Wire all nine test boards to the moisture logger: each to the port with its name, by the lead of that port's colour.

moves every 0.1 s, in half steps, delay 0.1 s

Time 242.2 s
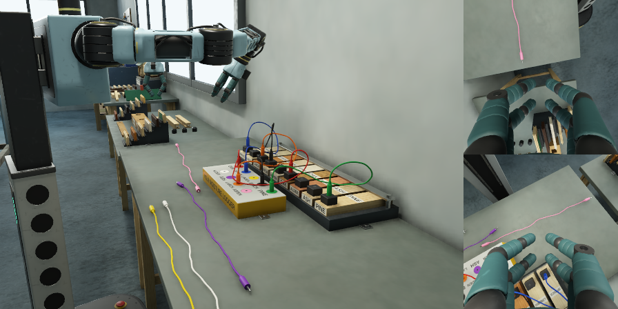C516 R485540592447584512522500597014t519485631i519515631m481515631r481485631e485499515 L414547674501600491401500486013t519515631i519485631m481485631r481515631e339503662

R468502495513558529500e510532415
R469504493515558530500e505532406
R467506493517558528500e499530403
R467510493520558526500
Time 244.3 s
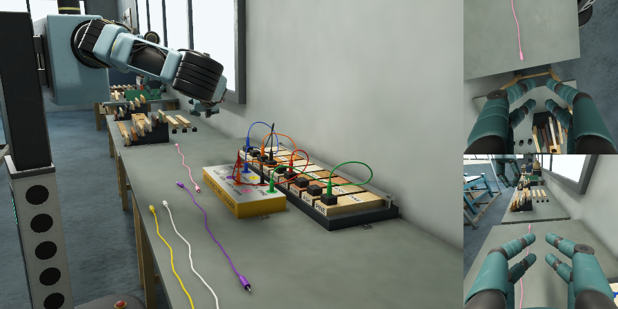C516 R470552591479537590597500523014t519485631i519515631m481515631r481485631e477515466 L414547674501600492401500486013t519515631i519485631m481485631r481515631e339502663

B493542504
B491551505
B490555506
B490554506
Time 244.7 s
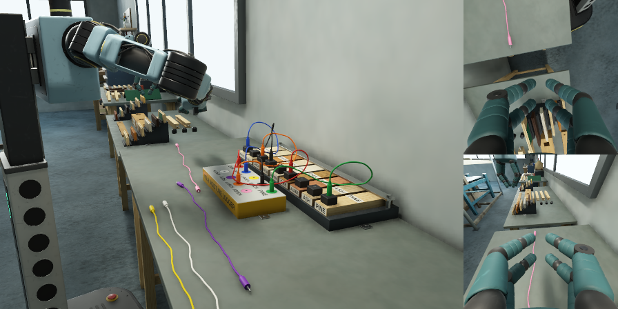C516 R456552606478537590597500524014t519485631i519515631m481515631r481485631e467515479 L399547688501600491401500484013t519515631i519485631m481485631r481515631e326502674

B491549505
B493540503
B495527502
B498512501
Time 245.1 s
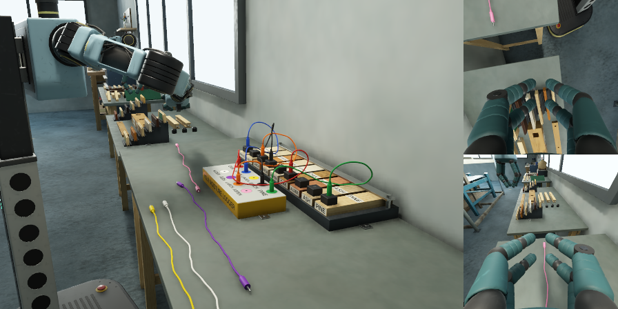C516 R441551622477538590597500525014t519485631i519515631m481515631r481485631e453515496 L383547703502600491401500483013t519515631i519485631m481485631r481515631e310502689

hold
hold
hold
hold
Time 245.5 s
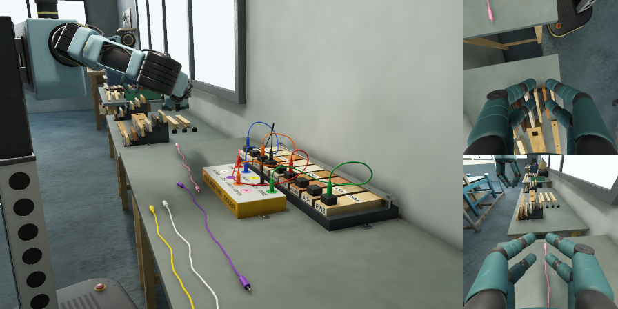C516 R441552622477537590597500525014t519485631i519515631m481515631r481485631e451515498 L383547703501600492401500483013t519515631i519485631m481485631r481515631e308503691

hold
hold
hold
hold
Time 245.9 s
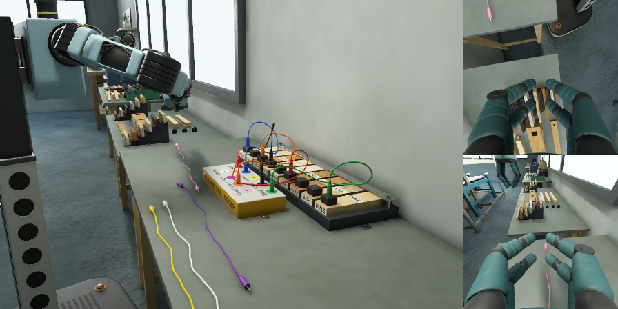C516 R440552623477538590597500525014t519485631i519515631m481515631r481485631e451515498 L382547704502600491401500483013t519515631i519485631m481485631r481515631e308502691

R498500520502500500500
R493498550
R488498587506500501500
R485504613508500503500
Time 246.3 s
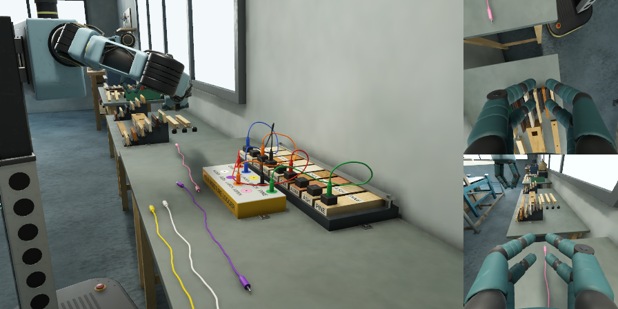C516 R440552628476537590597500525014t519485631i519515631m481515631r481485631e452516501 L382547704501600492401500483013t519515631i519485631m481485631r481515631e308502691

R486522629510500503500
R486548631510502503500
R488588607510502501500
R491620577512502501500
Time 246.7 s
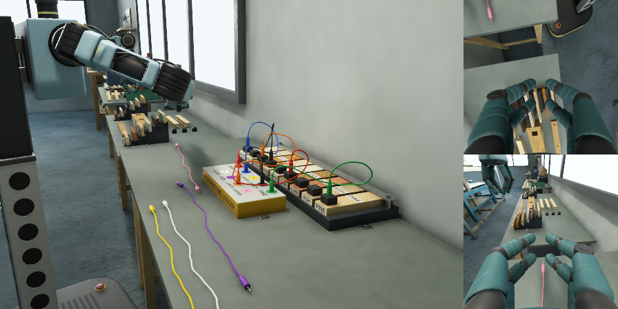C516 R438556650475531592597500526014t519485631i519515631m481515631r481485631e455523521 L382547704501600492401500483013t519515631i519485631m481485631r481515631e308502691

R494634540510502503500
R497630516508502503500
R498610502
R498586498
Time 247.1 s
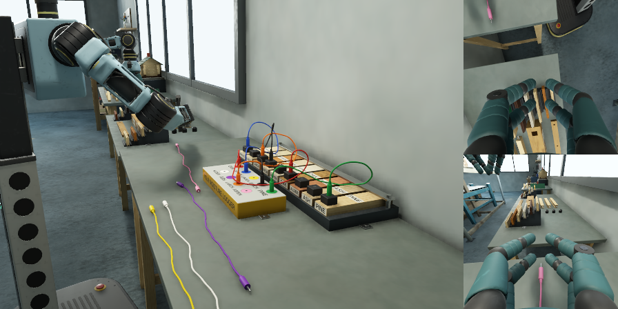C516 R437577658475526593596500526014t519485631i519515631m481515631r481485631e441545532 L382547704501600492401500483013t519515631i519485631m481485631r481515631e307502691

R500560496
R500538496
R500522496500502500500
R498512496
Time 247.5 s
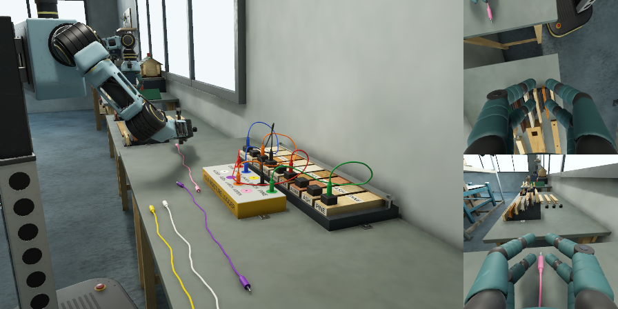C516 R437588658475526593597500526014t519485631i519515631m481515631r481485631e432552535 L382547704501600491401500483013t519515631i519485631m481485631r481515631e308502691

hold
R500502498
hold
hold
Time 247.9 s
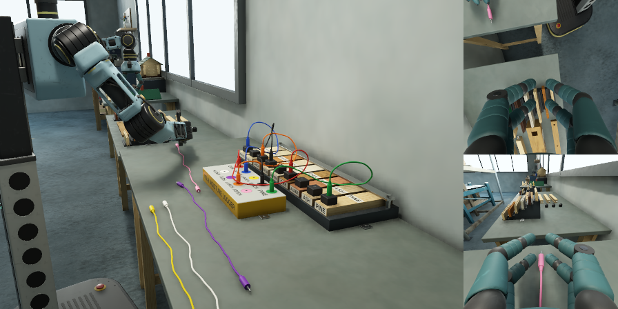C516 R437589658476526594597500525014t519485631i519515631m481515631r481485631e431553535 L382547704501600491401500483013t519515631i519485631m481485631r481515631e308502691

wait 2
R500504496
R500510496
R500522498500502500500
R498530498
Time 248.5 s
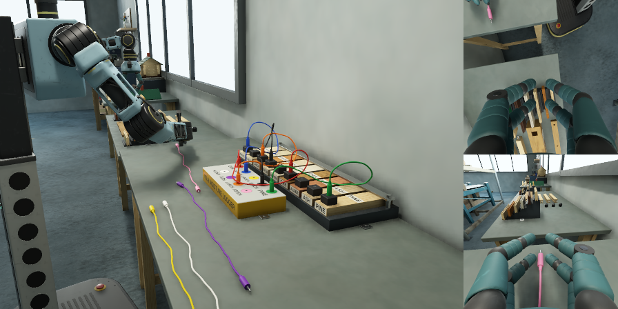C516 R438590658476526594597500525014t519485631i519515631m481515631r481485631e431553535 L382547704501600491401500483013t519515631i519485631m481485631r481515631e308502691

R498534498
R500532498
R500524498
R500516498
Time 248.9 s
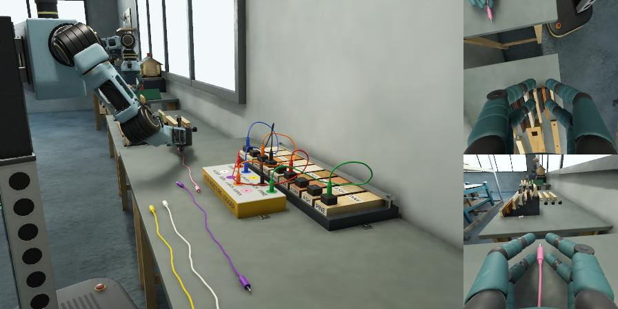C516 R438595658476526594597500524014t519485631i519515631m481515631r481485631e427555538 L382547704501600491401500483013t519515631i519485631m481485631r481515631e308502691

R498510498
hold
R498502496
hold
